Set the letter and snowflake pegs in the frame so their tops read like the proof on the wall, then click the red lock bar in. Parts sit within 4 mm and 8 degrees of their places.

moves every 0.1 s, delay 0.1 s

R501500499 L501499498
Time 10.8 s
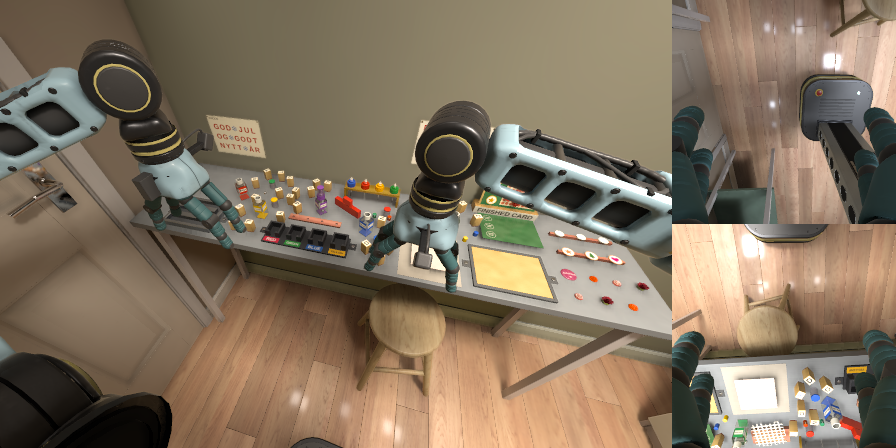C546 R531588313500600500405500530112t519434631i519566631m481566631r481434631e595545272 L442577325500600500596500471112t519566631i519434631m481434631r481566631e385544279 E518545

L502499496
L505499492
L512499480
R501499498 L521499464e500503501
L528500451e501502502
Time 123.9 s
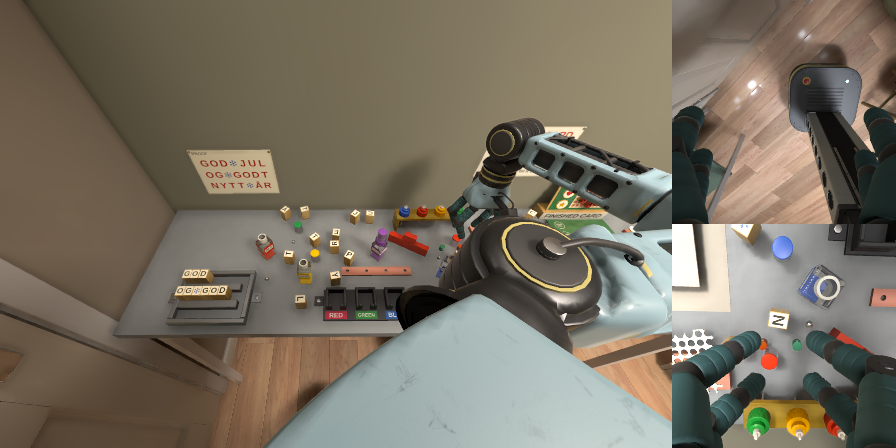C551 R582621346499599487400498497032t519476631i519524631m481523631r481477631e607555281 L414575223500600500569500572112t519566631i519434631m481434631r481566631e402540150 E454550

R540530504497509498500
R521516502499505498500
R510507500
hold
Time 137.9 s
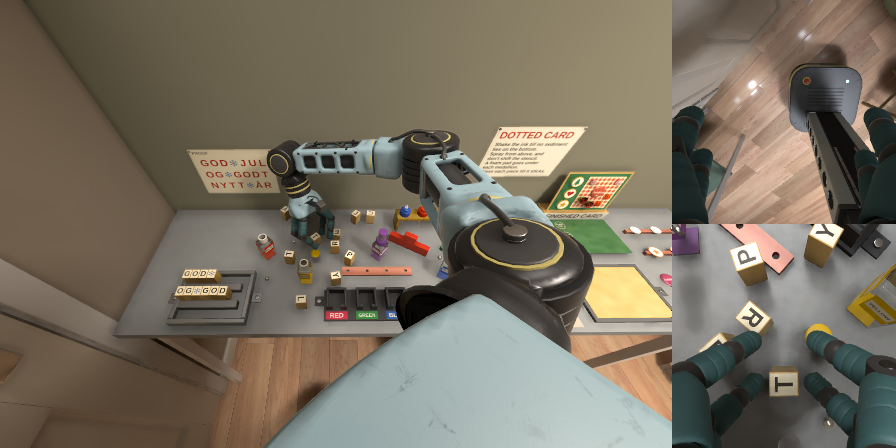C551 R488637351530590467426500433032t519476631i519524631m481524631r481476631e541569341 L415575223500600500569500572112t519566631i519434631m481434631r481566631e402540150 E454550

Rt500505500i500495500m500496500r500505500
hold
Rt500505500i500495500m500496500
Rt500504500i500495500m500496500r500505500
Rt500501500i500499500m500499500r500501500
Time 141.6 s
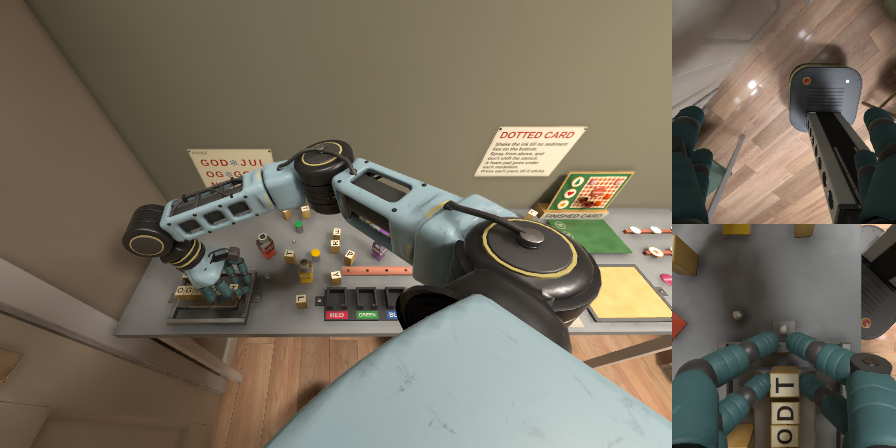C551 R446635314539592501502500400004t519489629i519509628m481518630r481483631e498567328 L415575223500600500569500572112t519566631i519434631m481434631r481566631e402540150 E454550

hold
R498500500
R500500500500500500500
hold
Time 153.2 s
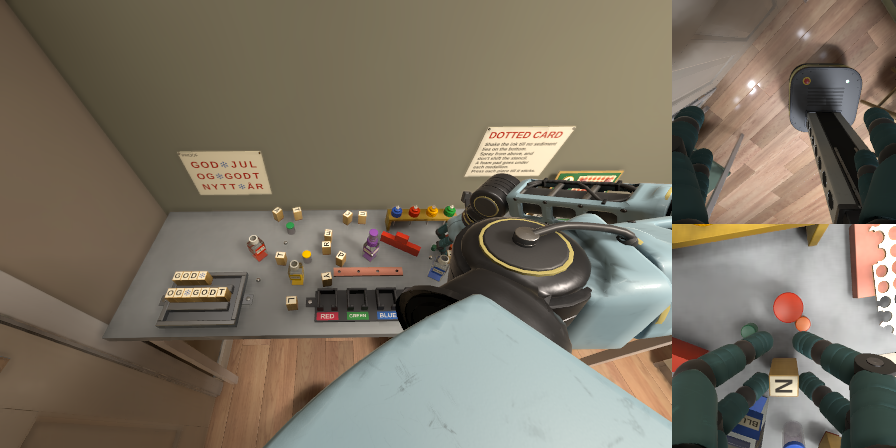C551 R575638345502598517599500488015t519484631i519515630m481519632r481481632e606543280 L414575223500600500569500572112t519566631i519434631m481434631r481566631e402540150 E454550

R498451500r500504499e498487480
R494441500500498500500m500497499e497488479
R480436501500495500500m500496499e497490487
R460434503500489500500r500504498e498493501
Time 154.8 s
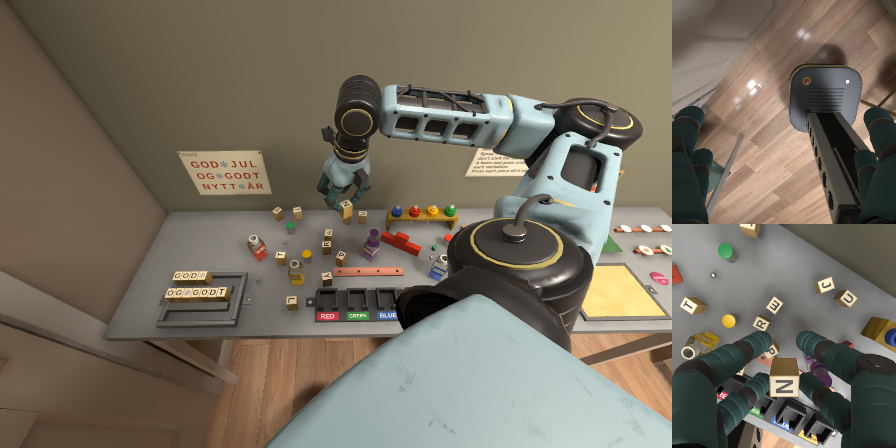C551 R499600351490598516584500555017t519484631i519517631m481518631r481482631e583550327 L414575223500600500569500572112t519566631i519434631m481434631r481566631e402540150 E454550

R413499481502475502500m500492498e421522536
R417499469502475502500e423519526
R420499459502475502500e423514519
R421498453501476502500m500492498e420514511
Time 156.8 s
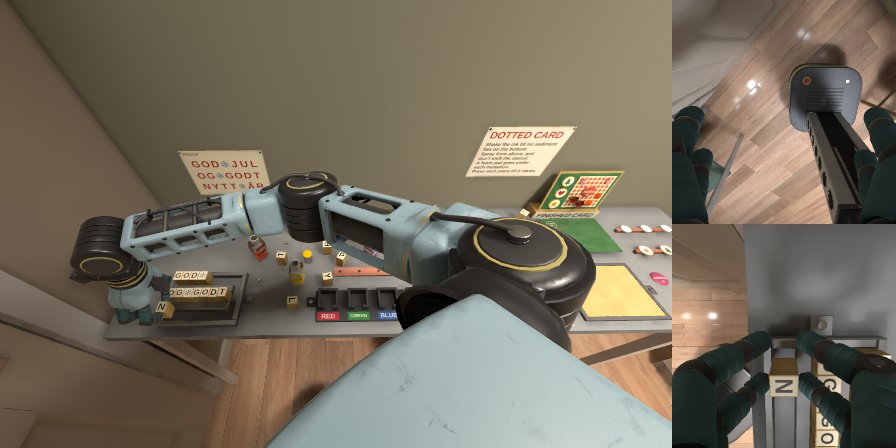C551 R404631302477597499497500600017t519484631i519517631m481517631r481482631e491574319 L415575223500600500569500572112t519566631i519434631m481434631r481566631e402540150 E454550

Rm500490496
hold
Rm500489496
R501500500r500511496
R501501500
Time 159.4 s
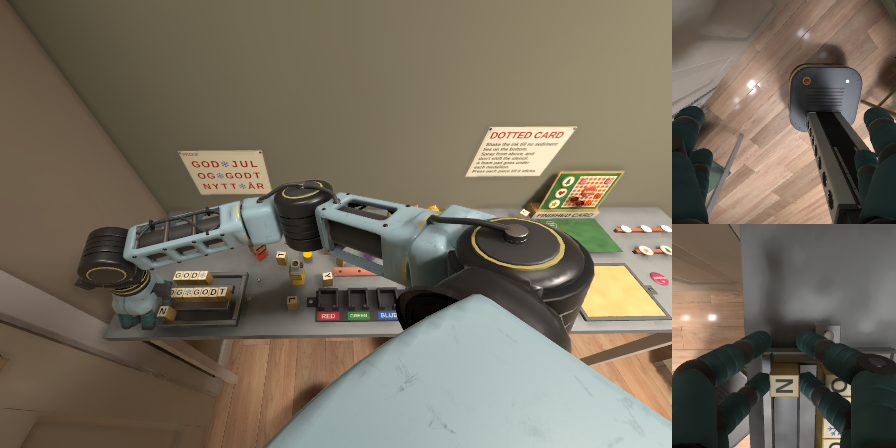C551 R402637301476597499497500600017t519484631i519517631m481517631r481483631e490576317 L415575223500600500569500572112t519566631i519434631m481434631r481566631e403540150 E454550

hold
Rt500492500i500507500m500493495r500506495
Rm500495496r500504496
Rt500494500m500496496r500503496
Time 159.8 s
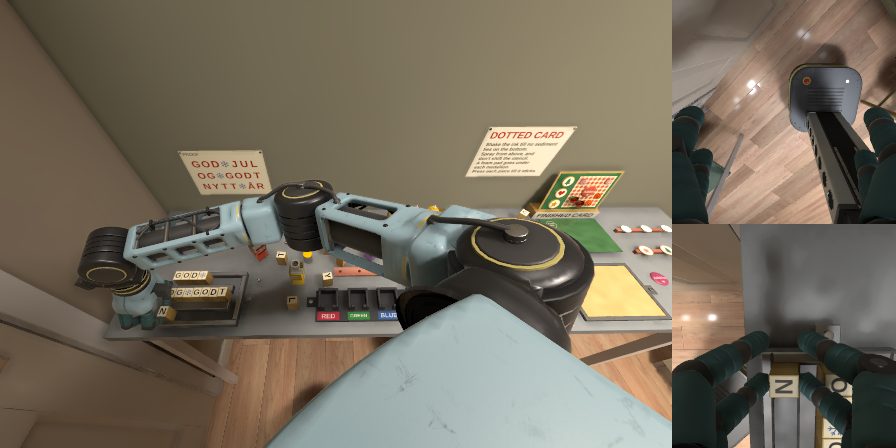C551 R402637301476597499497500600024t519480631i519520631m481518630r481482630e490576317 L415575223500600500569500572112t519566631i519434631m481434631r481566631e403540150 E454550

Rm500497498r500503497
Rm500498499r500502498
Rm500499500r500501499
Rm500500501r500501500
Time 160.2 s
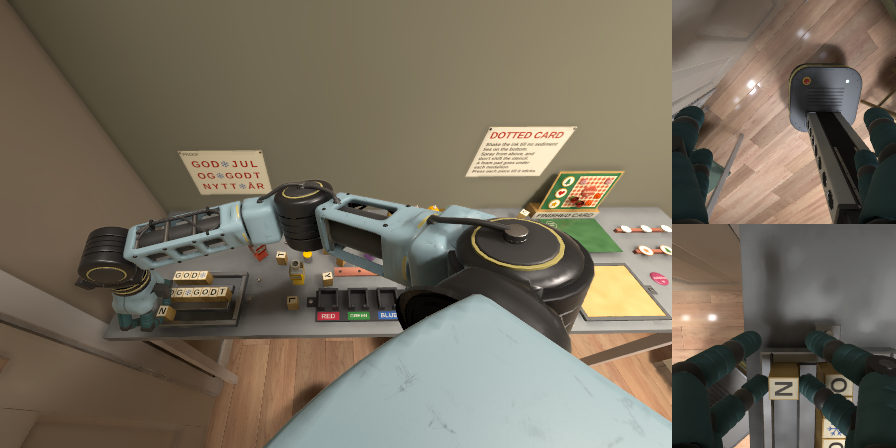C551 R402637301476597499497500600031t519476631i519523631m481518629r481481628e490576317 L415575223500600500569500572112t519566631i519434631m481434631r481566631e403540150 E454550

Rm500501501r500500501
Rm500502501r500499501
Rm500502501r500498502
Rm500503501r500496502
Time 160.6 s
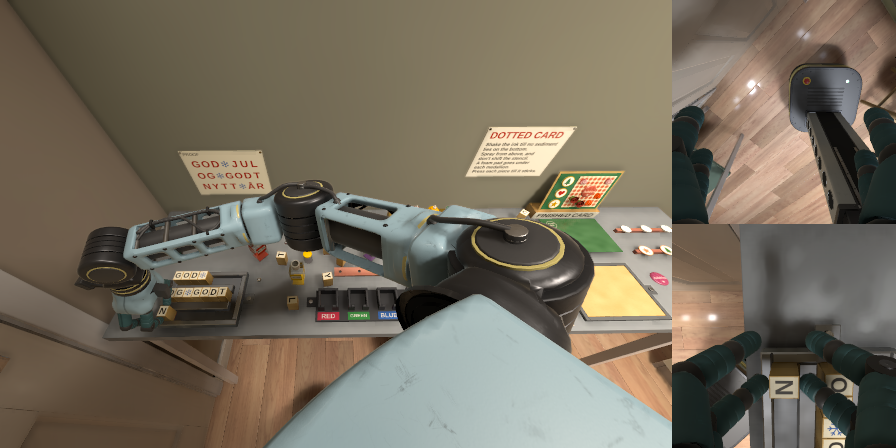C551 R402637301476597499497500600031t519476631i519524631m481520630r481480629e490576317 L415575223500600500569500572112t519566631i519434631m481434631r481566631e403540150 E454550

Rm500503501
Rm500503501
R502498499
R502497499
R502494499
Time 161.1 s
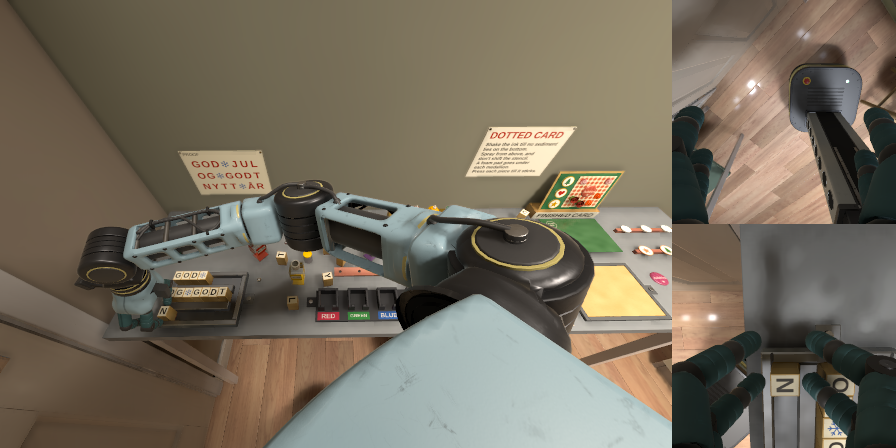C551 R402637301476597499497500600031t519476631i519524631m481523631r481477631e490576317 L415575223500600500569500572112t519566631i519434631m481434631r481566631e403540150 E454550

R502489500500498500500
R506475501500490500500
R513460503500479501500
R523446505500462501500e518478527
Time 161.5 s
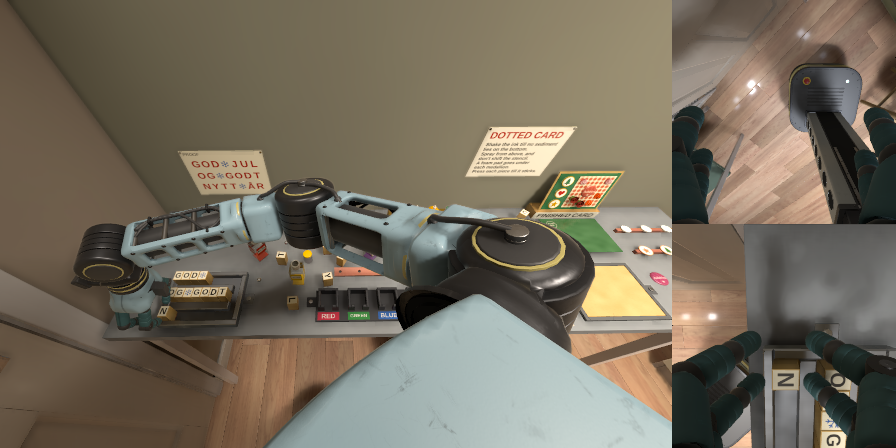C551 R402634301476597499495500600031t519476631i519524631m481523631r481477631e490575318 L415575223500600500569500572112t519566631i519434631m481434631r481566631e403540150 E454550

R533439507500447501500e523474531
R540436508500436500500
R545435508499431500500
R547434509499429500500
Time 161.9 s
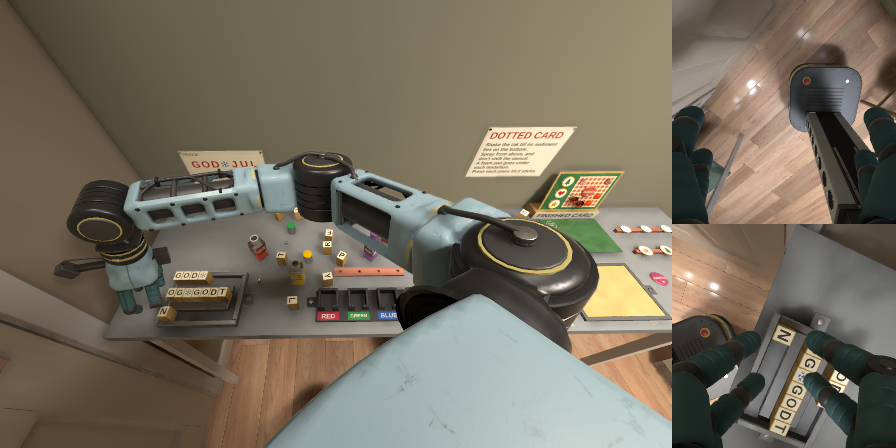C551 R410617303478597488449499586032t519476631i519524631m481523631r481477631e497568327 L415575223500600500569500572112t519566631i519434631m481434631r481566631e403540150 E454550

R548434511499428500500
R549435513499427500500
R549439515499427499500e510461510
R550450516499427498500e512452509 Le500498501
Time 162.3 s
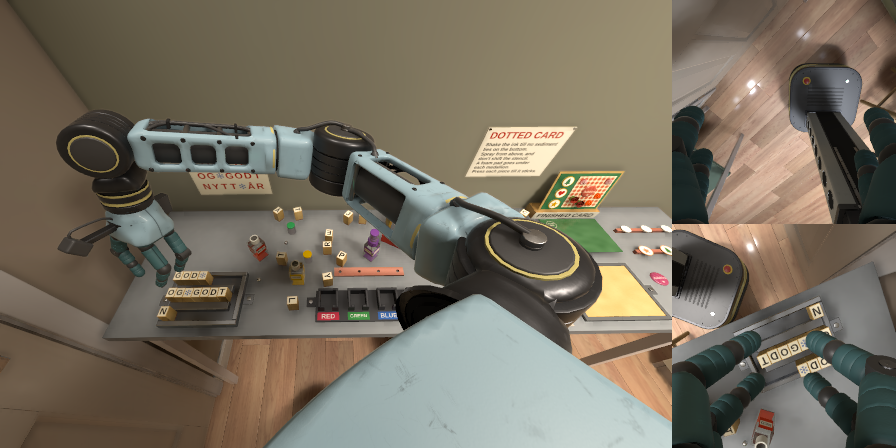C551 R425596306492597477404498527032t519476631i519524631m481524631r481477631e503560333 L415575223500600500569500572112t519566631i519434631m481434631r481566631e402540150 E454550

R549464518499427498500e517445508
R549479520499427498500e519450506
R548489521499427498500e521454504
R547495523499428498500e521459502
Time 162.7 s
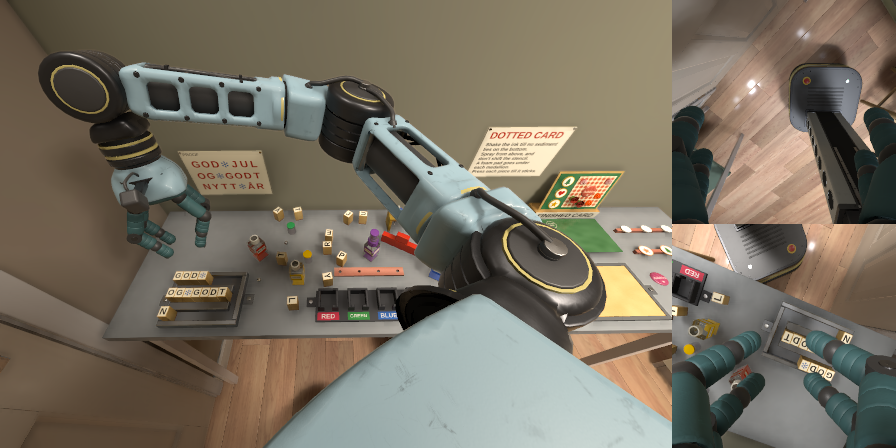C551 R440583311512597478413499450032t519476631i519524631m481524631r481477631e508545336 L415575223500600500569500572112t519566631i519434631m481434631r481566631e403540150 E454550

R545498524499428497500e523466502
R544499525499428497500e526472502
R542500525500428497500e529474502
R541506525500428498500e533483504
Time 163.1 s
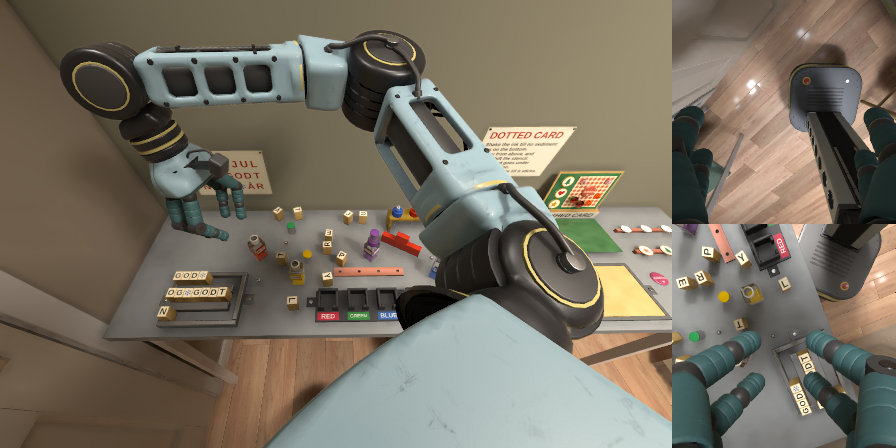C551 R454582319525597493474500404032t519476631i519524631m481524631r481477631e516534337 L415575223500600500569500572112t519566631i519434631m481434631r481566631e403540150 E454550

R539514524501428498500e537495507
R537529524501428498500e542510511
R535544523501428498500e545520512
R534556522501428499500e549525510
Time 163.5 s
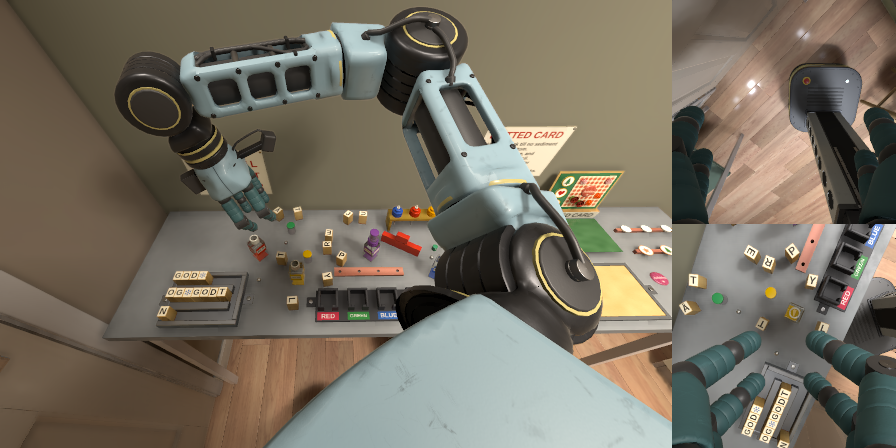C551 R466586328524596514550500413032t519476631i519524631m481524631r481477631e528531340 L415575223500600500569500572112t519566631i519434631m481434631r481566631e402540150 E454550

R533561519501429499500e555532508
R531561517501431500500
R528557514502436500500
R522545510502451500500
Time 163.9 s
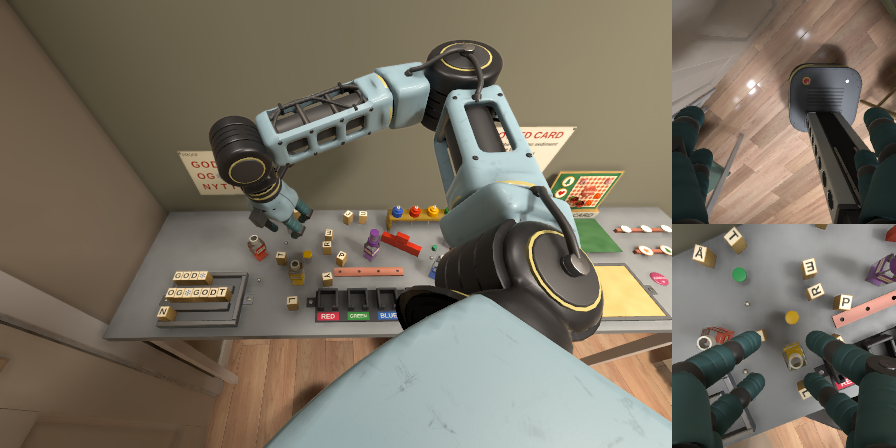C551 R476605335508596528596500473032t519476631i519524631m481524631r481477631e544540342 L415575223500600500569500572112t519566631i519434631m481434631r481566631e402540150 E454550

R515531506501467500500
R508516502501482500500
R503507500500492500500
hold
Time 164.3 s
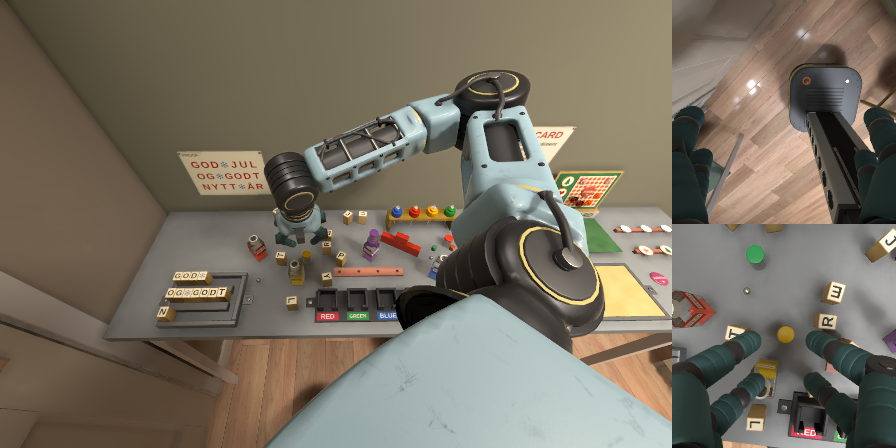C551 R481617338495595530598500518032t519476631i519524631m481524631r481477631e556547341 L414575223500600500569500572112t519566631i519434631m481434631r481566631e402540150 E454550

hold
hold
B499500500
B490499500
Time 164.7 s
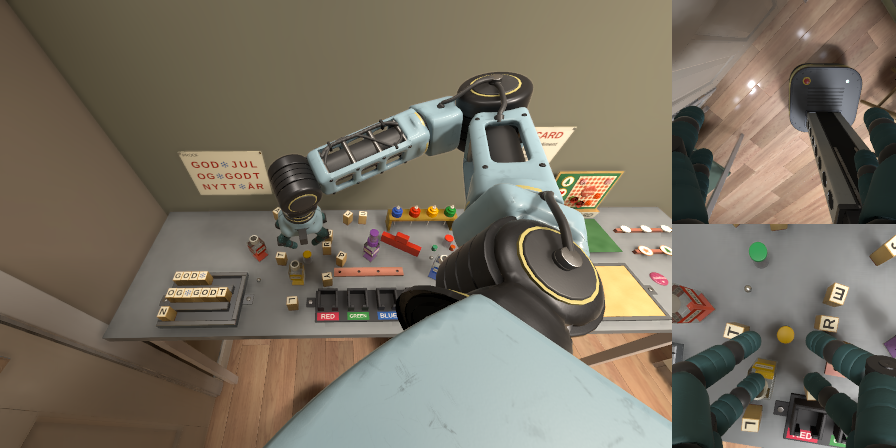C551 R481617338494595529598500520032t519476631i519524631m481524631r481477631e557547341 L415575223500600500569500572112t519566631i519434631m481434631r481566631e402540150 E454550

B476497500
R503498498 B463496500
B460495500
B468496500
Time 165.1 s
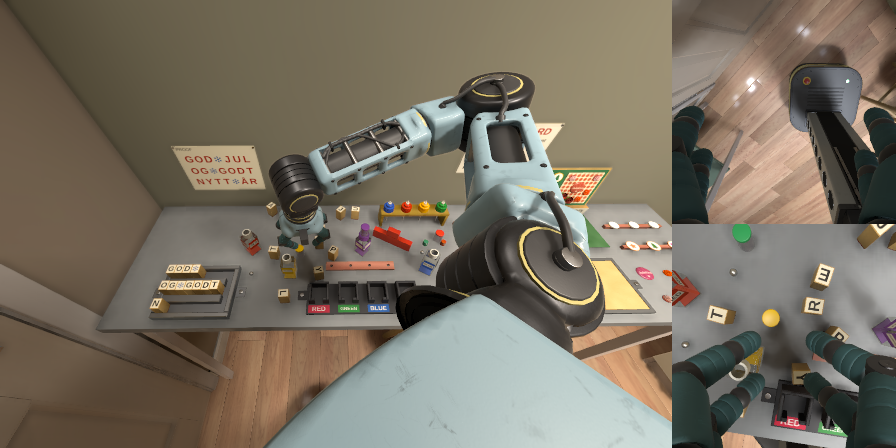C551 R482617337494595529598500520032t519476631i519524631m481524631r481477631e557547342 L415575222500600500569500572112t519566631i519434631m481434631r481566631e402540150 E455550

B484498500
hold
hold
hold
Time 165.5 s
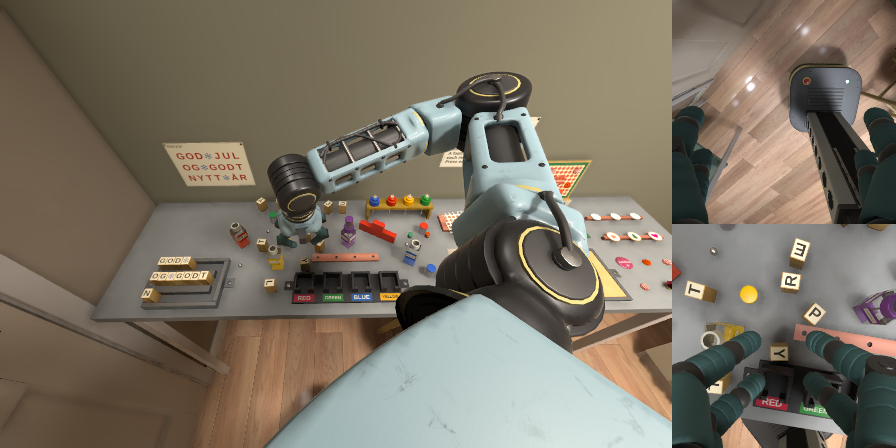C551 R481617339494595530598500520032t519476631i519524631m481524631r481477631e556547342 L414575223500600500569500572112t519566631i519434631m481434631r481566631e401540151 E454550

hold
hold
hold
hold
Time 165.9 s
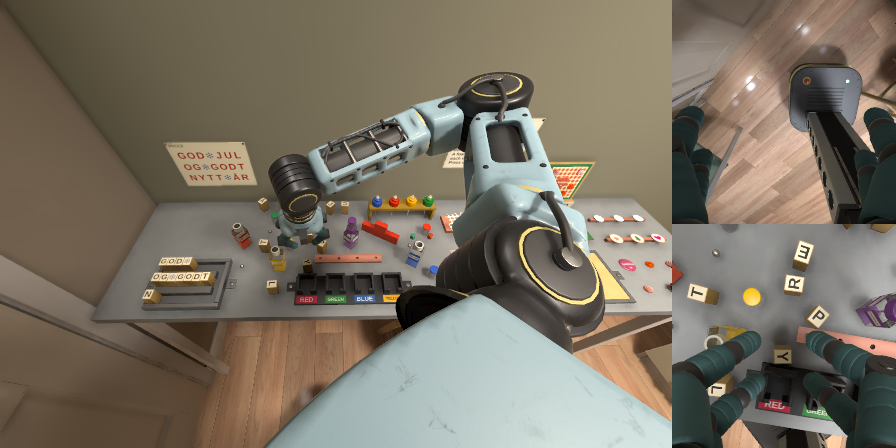C551 R481617338494595530598500520032t519476631i519524631m481524631r481477631e556547342 L415575223500600500569500572112t519566631i519434631m481434631r481566631e402540150 E454550

hold
hold
hold
hold
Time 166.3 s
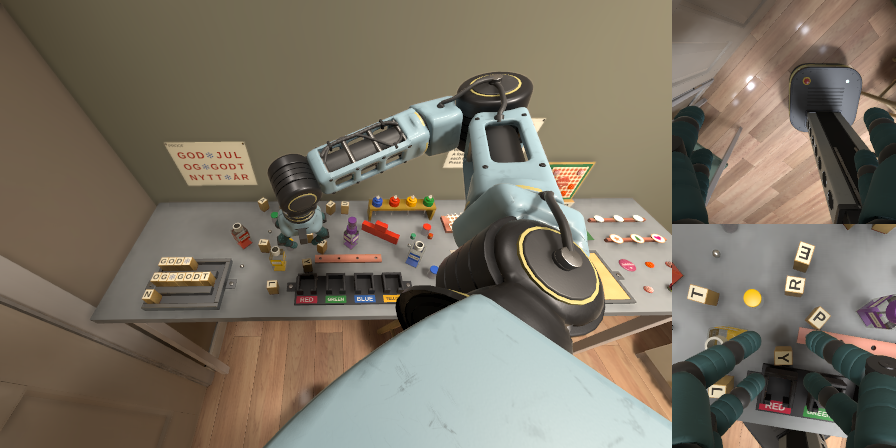C551 R481617338494595529598500520032t519476631i519524631m481524631r481477631e557547341 L415575223500600500569500572112t519566631i519434631m481434631r481566631e402540150 E455550

R501519499504500501500t500503499i500497499m500496499r500504499
R500536499509500502500t500506499i500492498m500491498r500509498
R500542498512500502500t500502499i500498499m500497499r500503499
R500534497512500503500t500504499i500494498m500493498r500506498
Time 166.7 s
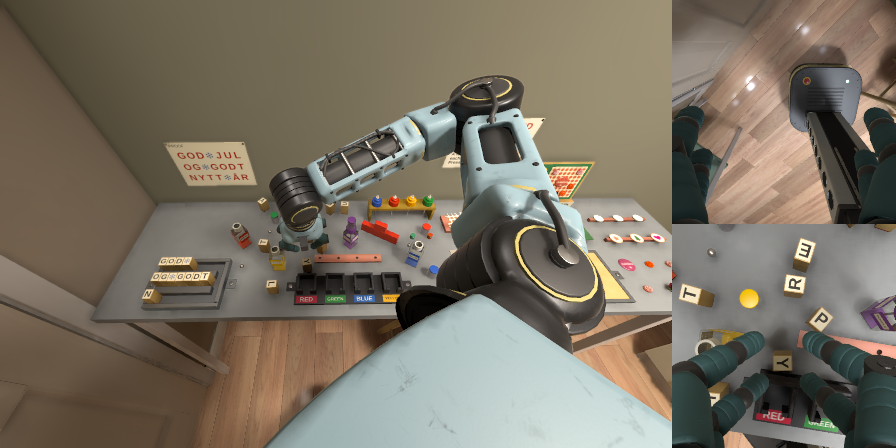C551 R481624338493594534598500520024t519480630i519520630m481519630r481481630e555549342 L414575223500600500569500572112t519566631i519434631m481434631r481566631e402540150 E454550

R500520496509499502500t500498501i500503501m500504501r500496501
hold
R501503498502500501500
Ri500502501
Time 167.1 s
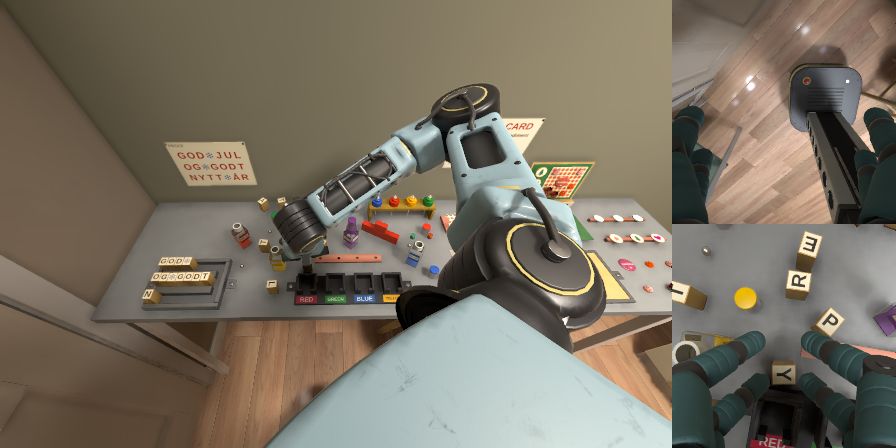C551 R481630338491590543598500521026t519479631i519521630m481520631r481480631e551552343 L415575223500600500569500572112t519566631i519434631m481434631r481566631e402540150 E454550

hold
hold
R501502500
R500506501
R500513501
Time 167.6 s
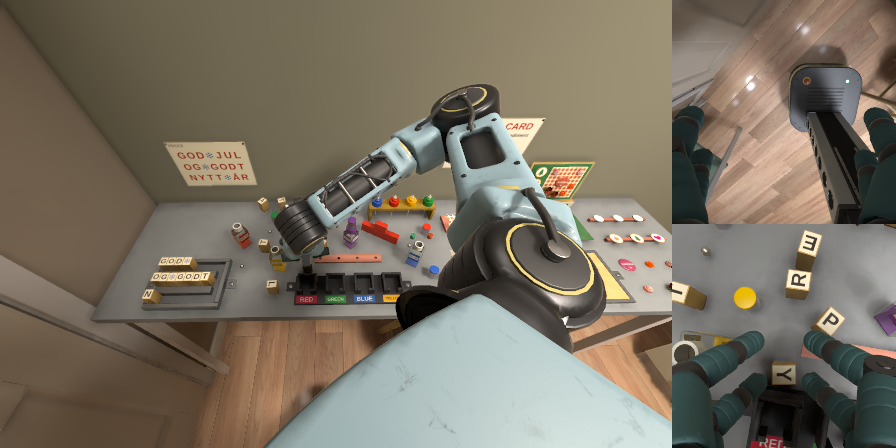C551 R481631338491590543598500520028t519478631i519522631m481522631r481478631e551552343 L415575223500600500569500572112t519566631i519434631m481434631r481566631e402540150 E454550

R500518501
R501518500
R501514499
R501508499
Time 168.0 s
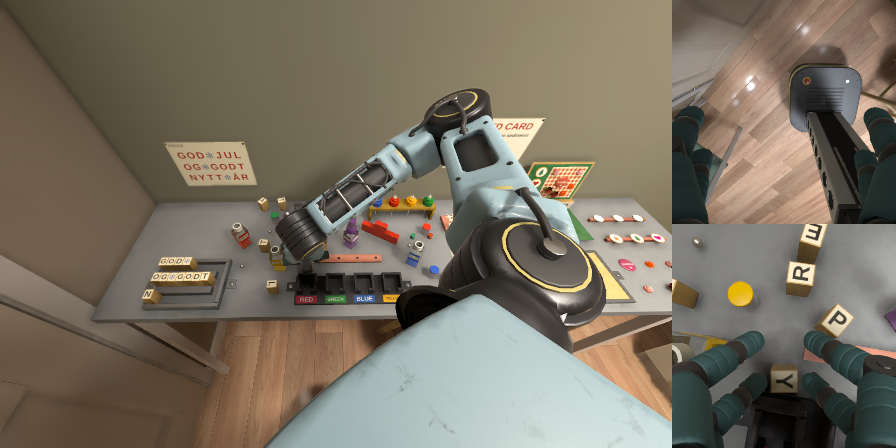C551 R481636338491590543598500520028t519478631i519522631m481522631r481478631e549554343 L415575223500600500569500572112t519566631i519434631m481434631r481566631e402540150 E454550

hold
hold
hold
Rt500505500i500495500m500495500r500505500
hold
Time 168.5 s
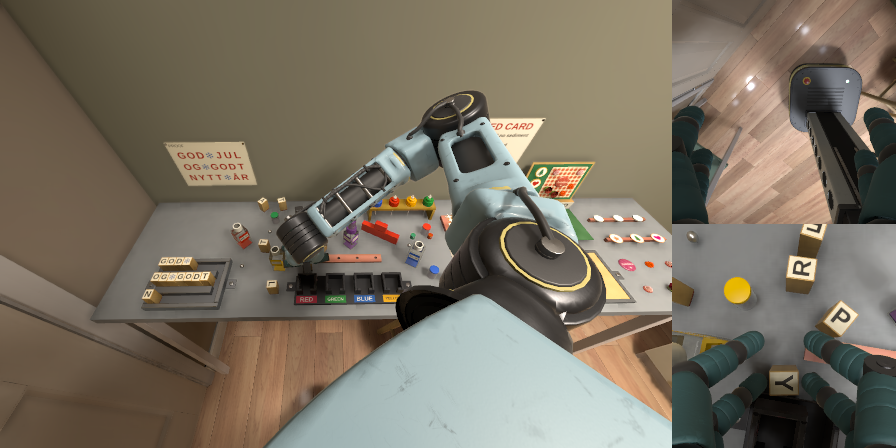C551 R481638338491590543598500520028t519478631i519522631m481522631r481478631e549555343 L415575223500600500569500572112t519566631i519434631m481434631r481566631e402540150 E454550

Rt500502500i500498500m500498500r500502500
Rt500503499i500495499m500495499r500505499
R501499500t500505498i500492497m500490497r500509497
R501495500i500492497
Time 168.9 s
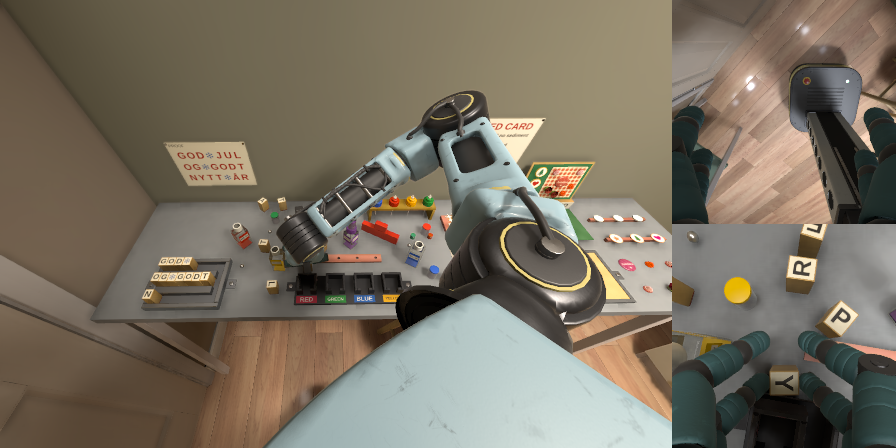C551 R481638338491590543598500520018t519483631i519517631m481519631r481482631e549555343 L415575223500600500569500572112t519566631i519434631m481434631r481566631e402540150 E454550

R500489500500501500500t500505499i500493498m500490497r500510497
R498474499500509500500t500497501i500504502m500499500r500501500
R495459498499520500500t500496502
R490447496499538500500r500502500e471481503
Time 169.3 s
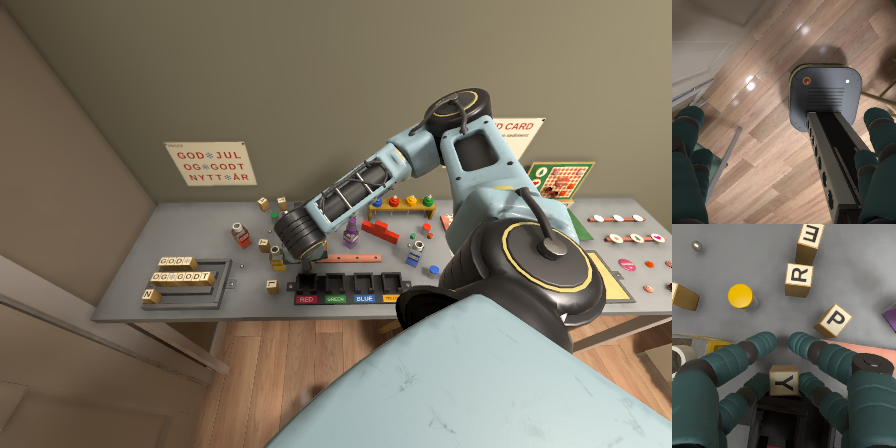C551 R481633338493590543599500516010t519486630i519512629m481518631r481482631e549554343 L415575223500600500569500572112t519566631i519434631m481434631r481566631e402540150 E454550

R485440494498553500500i500503501m500498500e458478503
R482436491498564500500m500497500r500503500e448476500
R479434489497569501500m500497499
R479434486497571501500m500496499r500504499e454469493
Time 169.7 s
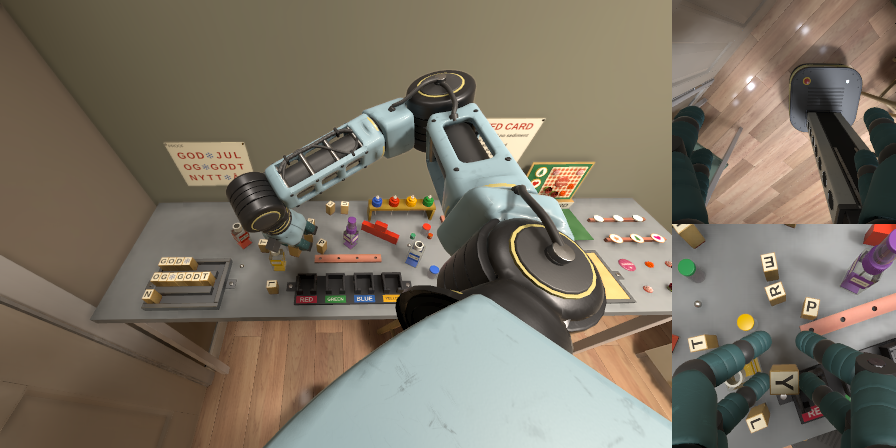C551 R477615337515591539592501462017t519483631i519516631m481519632r481481632e539548344 L415575223500600500569500572112t519566631i519434631m481434631r481566631e402540150 E454550

R479434485497572501500r500504499e459458488
R478435485498572502500m500496499e465451484
R476438485499573502500r500505499e472451481
R475448484500573503500m500495498e478462483
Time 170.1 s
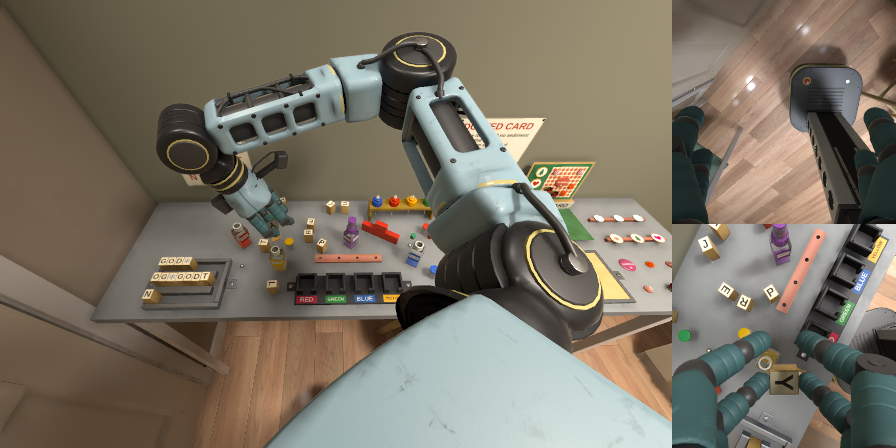C551 R470595332536592515539500408017t519483631i519517631m481518632r481482632e526536341 L415575223500600500569500572112t519566631i519434631m481434631r481566631e402540150 E454550

R473462484500572503500e483477488
R472477485500572503500r500505498e489490493
R471489486501572503500m500495498e493497497
R470496487501572503500r500506498e498499499
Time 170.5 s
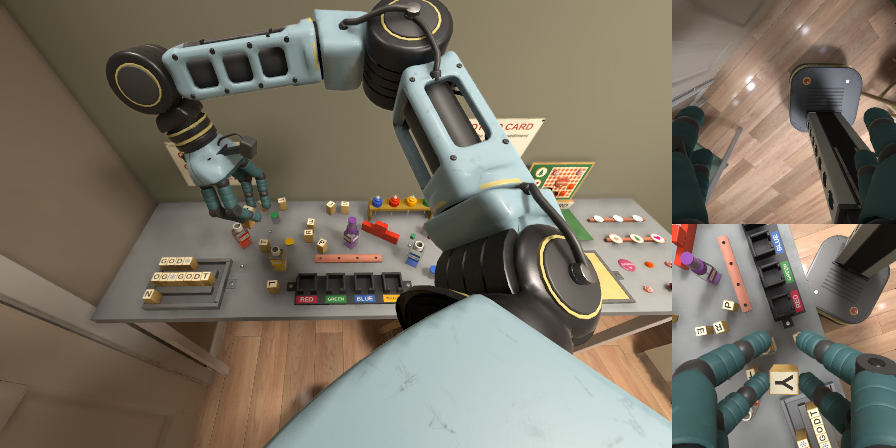C551 R462583326533593487462500408017t519483631i519517631m481518631r481482632e520527336 L415575223500600500569500572112t519566631i519434631m481434631r481566631e402540150 E454550

R470499487502572502500m500494498r500506498e502503502
R469501488502572502500e505501502
R468501489502572502500e507498501
R467501491502572502500e506491498
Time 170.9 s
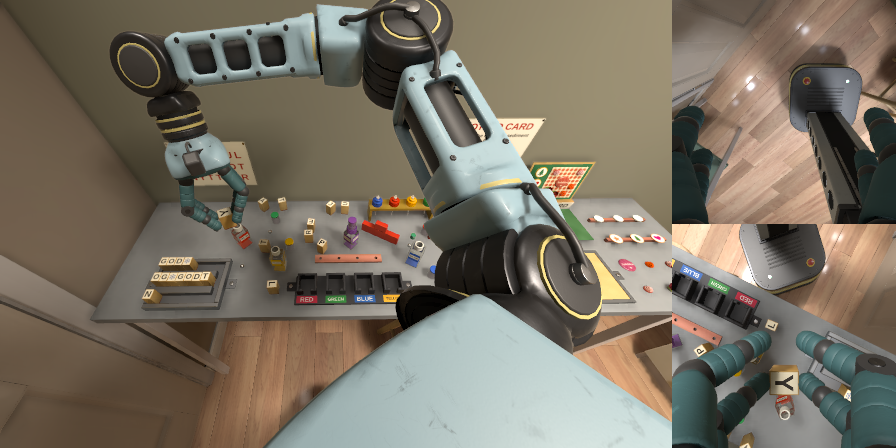C551 R451582322513595470408501462017t519483631i519517631m481518631r481482631e520527336 L415575223500600500569500572112t519566631i519434631m481434631r481566631e402540150 E454550

R466502492502572501500m500493499r500507498
R466510494503572500500m500493498
R466522495503572500500e494487492
R467539497503572500500r500507497e486490491
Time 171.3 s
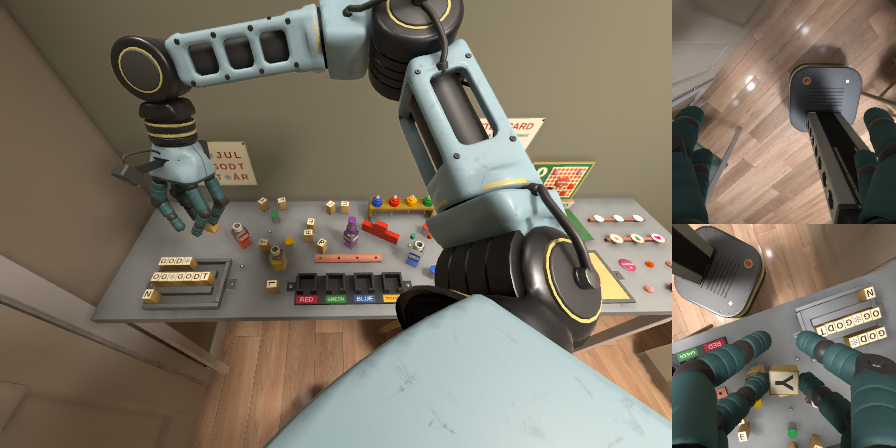C551 R439584319490596473408501539017t519483631i519517631m481518631r481482631e522523335 L415575223500600500569500572112t519566631i519434631m481434631r481566631e402540150 E454550

R469552498502571500500m500493498e478497491
R471559500502568499500m500492498r500508497e471508493
R474559500501563499500e467518495
R481548500501549500500e471517495
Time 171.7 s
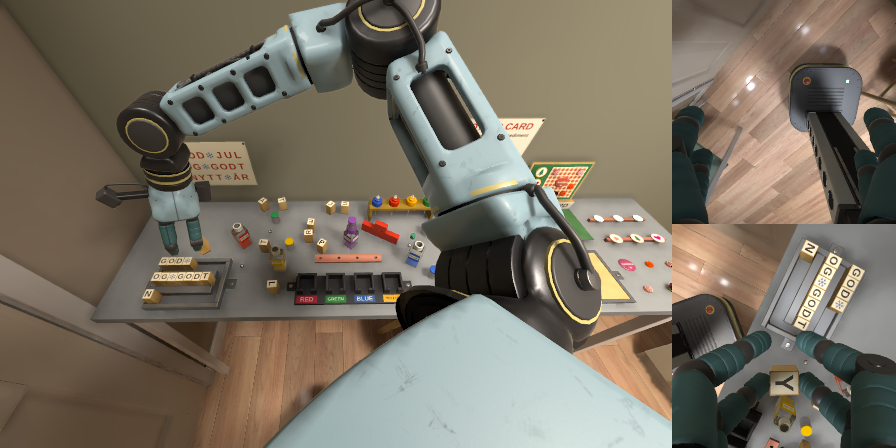C551 R429599319477597489461501592017t519483631i519517631m481518631r481482631e516522332 L415575223500600500569500572112t519566631i519434631m481434631r481566631e402540150 E454550

R488534499501533501500e479513496
R495518499501517501500
Rm500491497
Rr500509498
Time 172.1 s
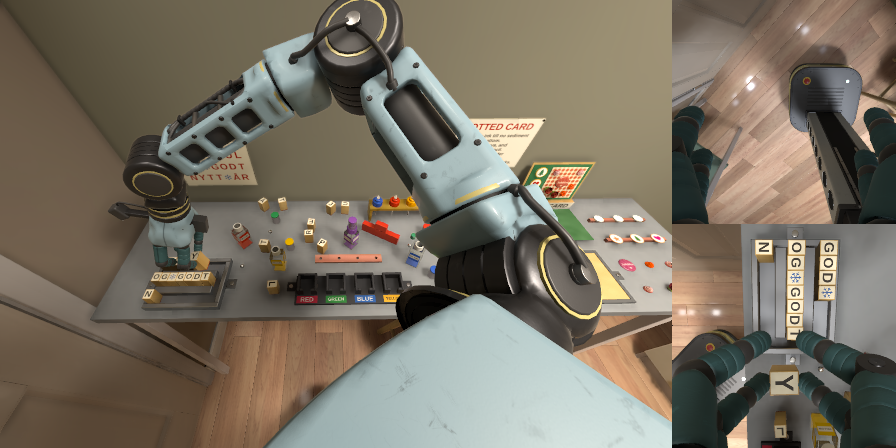C551 R424610319475597499497500600017t519483631i519517631m481518632r481482631e508526331 L415575223500600500569500572112t519566631i519434631m481434631r481566631e403540150 E454550

R502501500
hold
hold
hold
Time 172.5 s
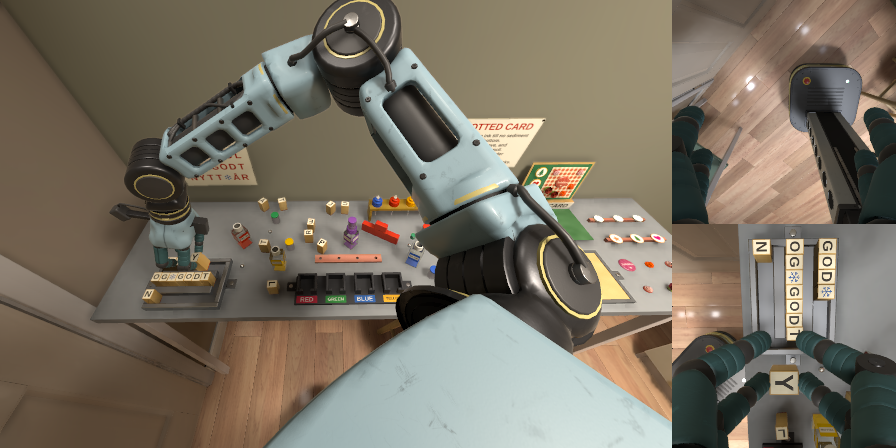C551 R424610320474597499498500600017t519483631i519517631m481518631r481482632e508526331 L415575223500600500569500572112t519566631i519434631m481434631r481566631e403540150 E454550

hold
Rm500490497r500510497 B508501500
Rm500490496 B521503500
B534504500
Rr500510496 B538504501
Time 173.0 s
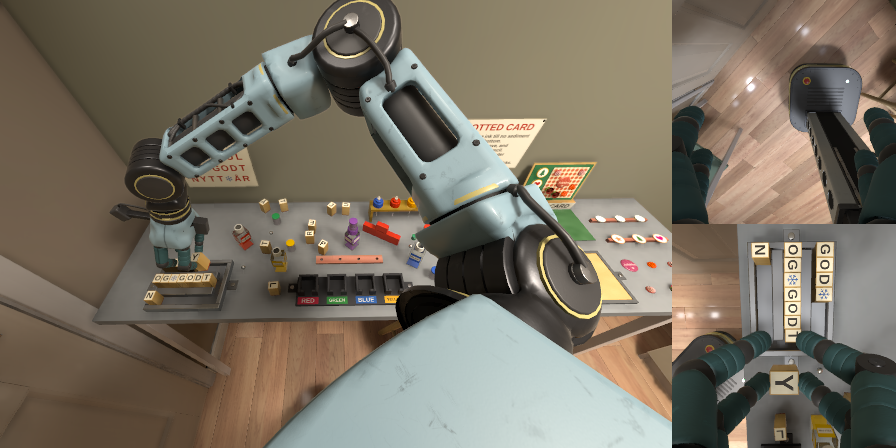C551 R423610320474597500498500600017t519483631i519517631m481518631r481482632e506527332 L414575223500600500569500572112t519566631i519434631m481434631r481566631e400540152 E454550

B533504501
B520503500
hold
Rm500489496r500510496
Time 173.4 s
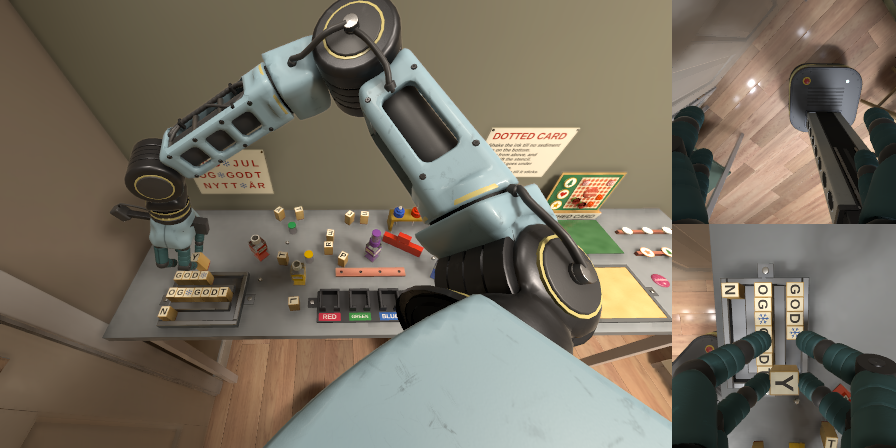C551 R425611319475597499498501600017t519483631i519517631m481518631r481482631e510526329 L415576222501600499569500572112t519566631i519434631m481434631r481566631e405540148 E455550

hold
Rr500511496
hold
hold
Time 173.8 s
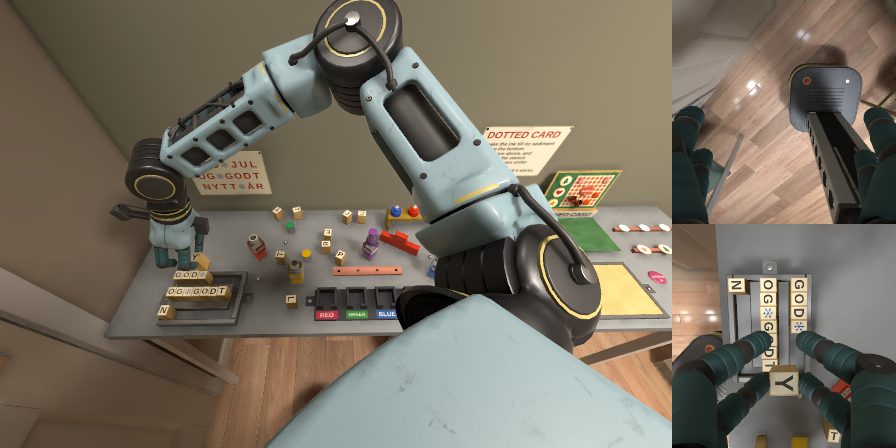C551 R424610320474597500497500600017t519483631i519517631m481518631r481482631e507526332 L415575223500600500569500572112t519566631i519434631m481434631r481566631e401540151 E454550

hold
hold
Rm500489497
Rm500488497r500512497
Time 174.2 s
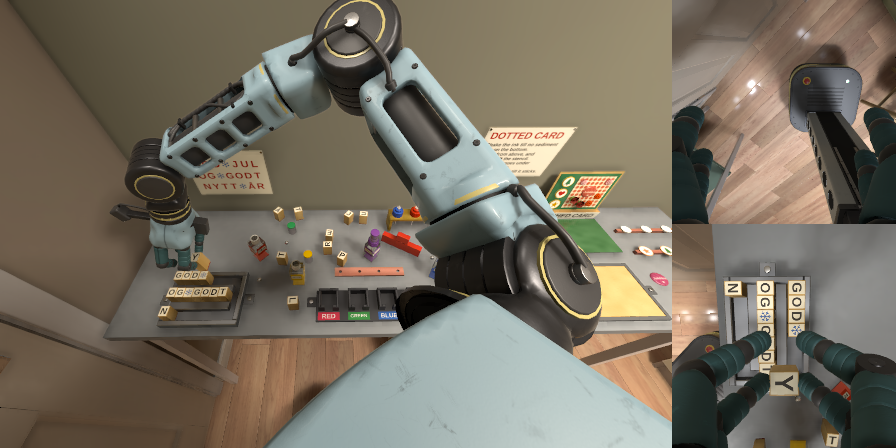C551 R424610319474597499498500600017t519483631i519517631m481518631r481482631e508526331 L415575223500600500569500572112t519566631i519434631m481434631r481566631e403540150 E455550

hold
Rm500488496
Rr500512496
hold
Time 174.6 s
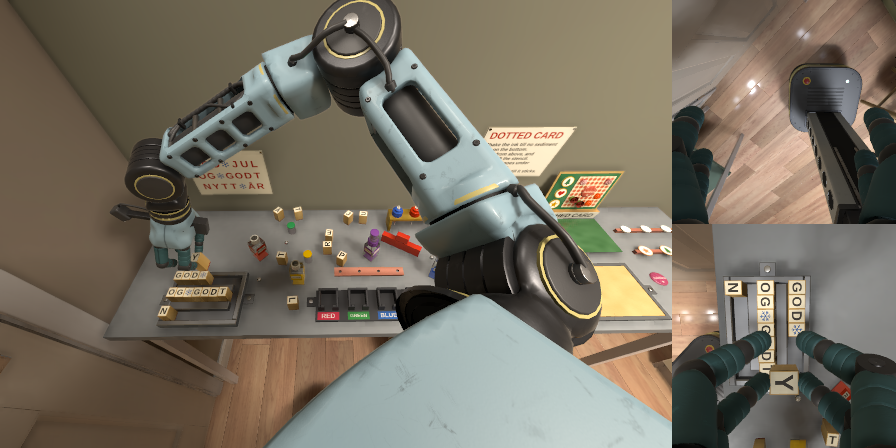C551 R424611320474597499498500600017t519483631i519517631m481518632r481482632e508526331 L415575223500600500569500572112t519566631i519434631m481434631r481566631e403540150 E454550

R501499499
R498499496500500502500
R493500490500500504500
R483501476500500510500m500488495r500513495
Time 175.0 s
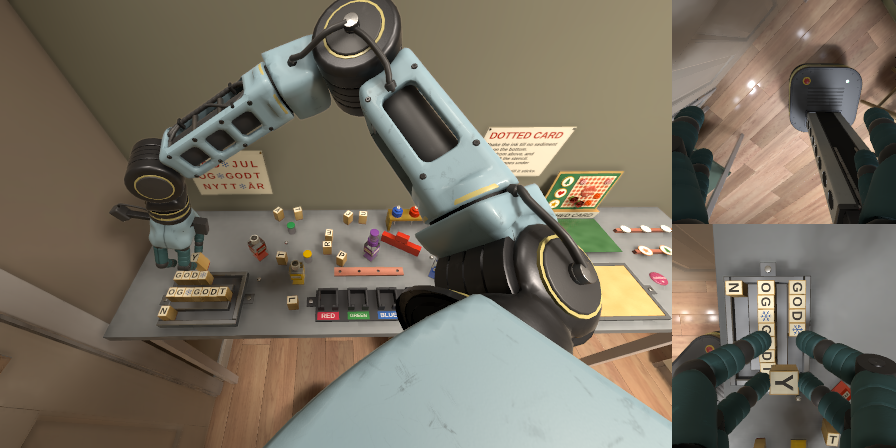C551 R424610319474597499498500600017t519483631i519517631m481517632r481482632e508526331 L415575223500600500569500572112t519566631i519434631m481434631r481566631e402540150 E454550

R473506463500500516500
R468519456500500519500e478511491
R469533457500499518500m500487495e475525494
R478545467499499514500e478537499
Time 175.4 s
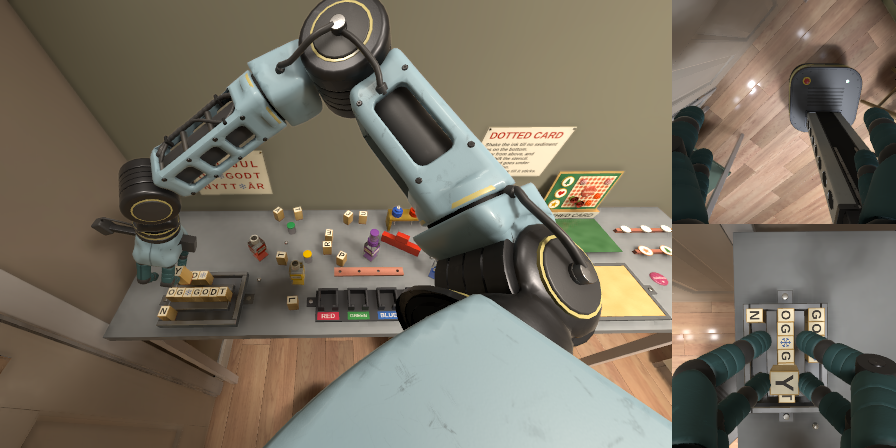C551 R416612310462592500498499600017t519483631i519517631m481518631r481483631e504526328 L415575223500600500569500572112t519566631i519434631m481434631r481566631e402540150 E454550

R488549479e484543503
R496542490e490536503
R500530496r500513495e494526502
R502516499
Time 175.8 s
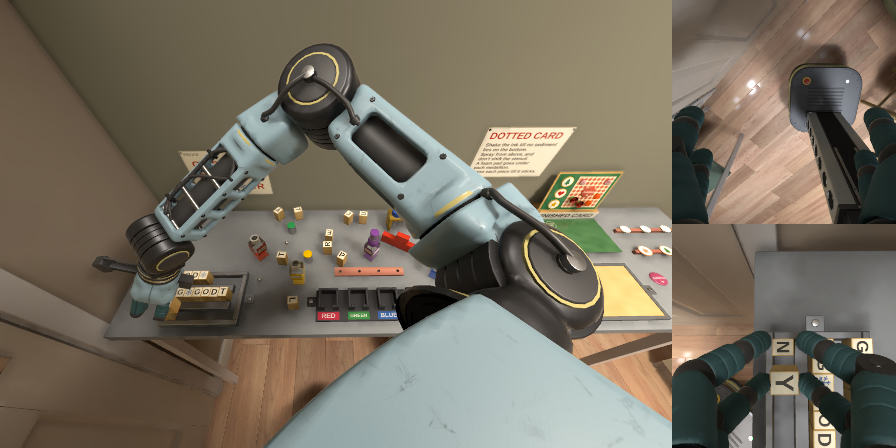C551 R410626302452587499497500600017t519483631i519517631m481518631r481483631e498538328 L415576223500600500569500572112t519566631i519434631m481434631r481566631e403540150 E454550

Rm500486495
hold
hold
hold
